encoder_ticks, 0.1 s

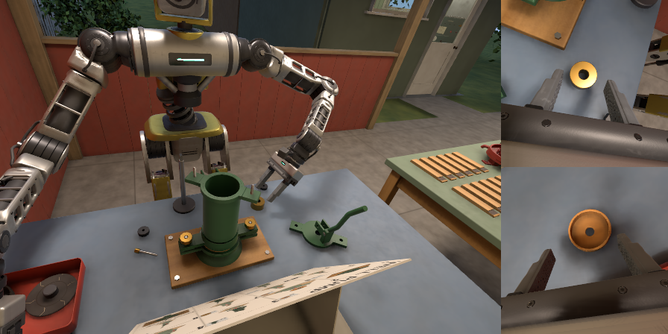R joints 33 33 -12 69 25 -60 15, 617 -432 55, 62 -15 -77, -25 -97 -1, 88. L joints 22 69 -50 119 91 -47 -51, 338 179 55, 10 -64 -77, -99 -16 0, 58. Torso joints 399. Base. Camera 846 -137 570, -73 36 -58, 37 92 11
2419,2421,1909,2832,2338,1366,2217,88,2301,2837,1474,3399,3078,1508,1470,58,399,0,0,2048

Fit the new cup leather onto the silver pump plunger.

2455,2404,1900,2742,2330,1418,2195,88,2316,2837,1448,3396,3075,1521,1469,58,400,0,0,2048
